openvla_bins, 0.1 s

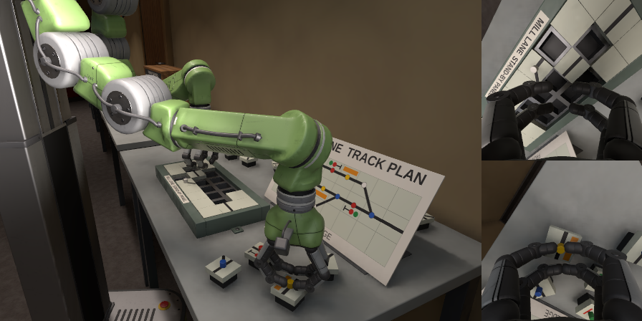R 88 209 571, 1 94 34, -94 -11 33, 7, tips 18 -12 130, 18 11 130, -18 6 130, -18 -6 129. L -110 16 970, 1 94 33, 39 -31 87, 24, tips 18 20 130, 18 -20 130, -18 -19 130, -18 19 130. Base. Camera 423, -2 -94 -34

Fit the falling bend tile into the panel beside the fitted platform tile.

128 122 128 128 130 129 0 128 128 128 128 128 128 128 128 128 128 128 128 142 122 144 128 148 135 50 128 128 128 128 128 128 128 128 128 128 128 128 128 128 128
